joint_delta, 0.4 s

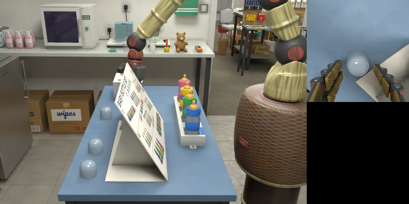R joints 32 26 30 82 13 38 107, 595 -301 57, 13 8 -99, -53 85 0, 68. Torso joints 249. Base. Camera 924 867 578, -32 -86 -39, -94 35 1

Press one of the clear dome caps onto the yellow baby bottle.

R500519512495509472489500 B500500500
